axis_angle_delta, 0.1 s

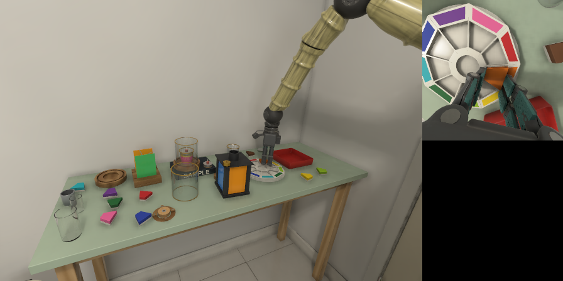R 766 -184 40, 0 0 -100, 53 -85 0, 37. Base. Camera 254 628 474, 71 -61 -35, -64 -76 2

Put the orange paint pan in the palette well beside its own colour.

position: -0.1 0.0 0.0; rotation: -0.25 0.10 -0.96 0.1; gripper: 4.7
